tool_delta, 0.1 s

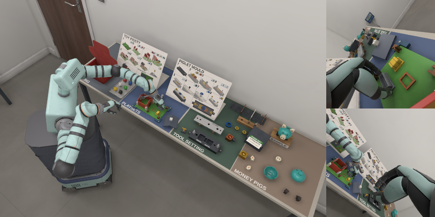R -238 1088 807, 40 91 12, 67 -38 64, 13, tips 12 26 105, 18 52 105, 3 53 105. L 9 1397 1071, 11 99 6, -80 5 59, 22, tips 13 -16 105, 13 -63 106, 5 -38 52. Base. Camera 1420, 2 80 60, 100 -2 0

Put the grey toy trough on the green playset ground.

R500500500500500500501t500500500i500500500m500501500 L500500501500500500485t501493499i500507499m500500500 B500500500
